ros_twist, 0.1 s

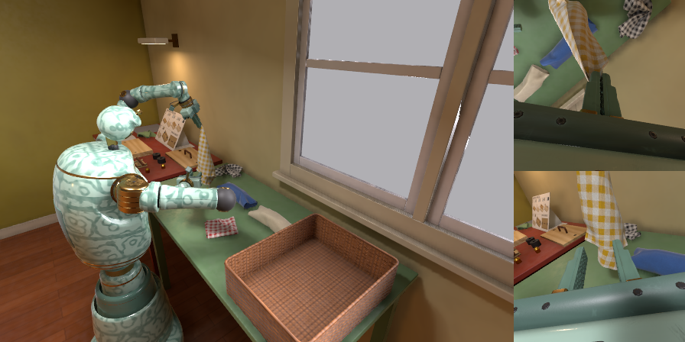R 445 60 196, 70 71 -4, 71 -70 0, 36. L 535 157 421, 42 0 -91, 74 58 35, 2. Base. Camera -78 -1149 819, 55 72 -43, 80 -61 0

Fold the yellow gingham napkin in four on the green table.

right_twist: {linear: {x: 0.000, y: 0.000, z: 0.000}, angular: {x: 0.00, y: 0.00, z: 0.00}}
right_gripper: {position: 0.036}
left_twist: {linear: {x: 0.000, y: 0.000, z: 0.000}, angular: {x: 0.00, y: 0.00, z: 0.00}}
left_gripper: {position: 0.000}
cmd_vel: {linear: {x: 0.000, y: 0.000}, angular: {z: 0.00}}
